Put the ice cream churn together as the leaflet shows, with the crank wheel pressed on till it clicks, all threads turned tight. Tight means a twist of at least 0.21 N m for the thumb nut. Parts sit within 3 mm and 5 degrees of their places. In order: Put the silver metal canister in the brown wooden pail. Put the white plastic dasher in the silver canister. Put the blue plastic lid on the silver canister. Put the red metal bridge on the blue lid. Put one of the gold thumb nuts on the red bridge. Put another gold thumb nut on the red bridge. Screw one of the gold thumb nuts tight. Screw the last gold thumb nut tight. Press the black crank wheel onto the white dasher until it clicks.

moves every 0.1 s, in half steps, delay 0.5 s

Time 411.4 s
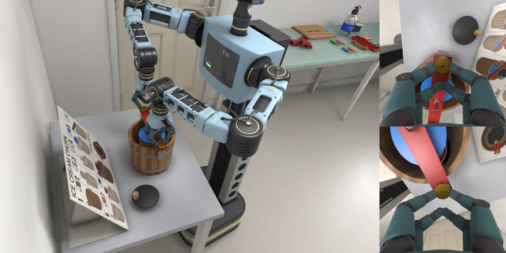C542 R483692485500600500400500504020t518482630i519519631m481505626r481495627e464619557 L500692435500600500413500451021t518518630i519481631m481495626r481505626e560636388

Rt501489501i500510500m500518504r500482504 Lt500530500i500471499m500464504r500536504
Rt501495500i500505500m500516503r500484503 Lt501536500i500465499m500454504r500545504
Ri500501500m500510502r500490501 Lt501528500i500470500m500460502r500540502
Rt500501500m500506501
Lm500486499r500514499
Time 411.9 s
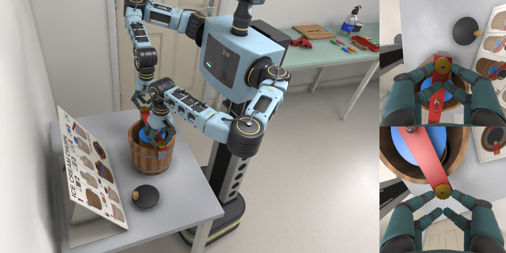C542 R483691485500600500400500505029t517478630i519523631m481509627r481491627e464619557 L500691434500600500413500450031t518523630i519477631m481491627r481509626e561636388

hold
hold
hold
L503496500
R503490500 L503488500
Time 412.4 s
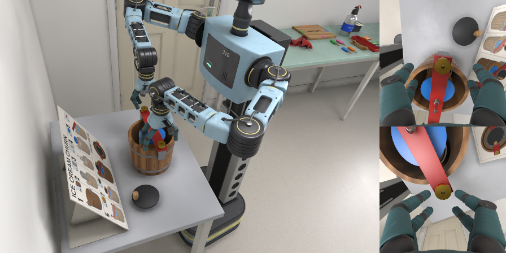C542 R483691485500600500400500505043t518471631i519530631m481527631r481472631e464619557 L500691434500600500413500450111t519564631i519437631m481439632r481561632e561636388

R501480502 L503476500500496500500
R491458504497500502500 L502452499501482502500
R476442507495500506500 L501430494500464503500
R449442511490500514500 L499414488499438506500
R425458516485500520500 L500408483497418507500
R403486519481500525500 L497412482497404507500
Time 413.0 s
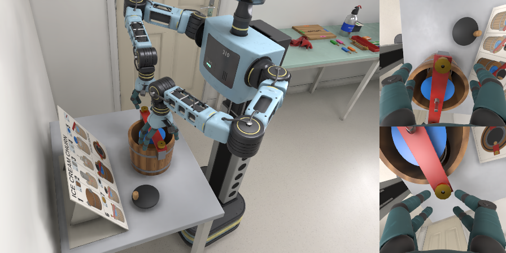C542 R483691485500600500400500505043t518470631i519530631m481528631r481472630e464619557 L500690434500600500413500450112t519565631i519435631m481435631r481564631e561636388

R393510521479500529500 L493420480500400507500
R398524522481500528500e516518557 L485438482501398509500
R413526519482500527500 L476456483502398510500
R436520513487500519500 L466482483502400510500
R458514510490500514500 L457502484505400511500
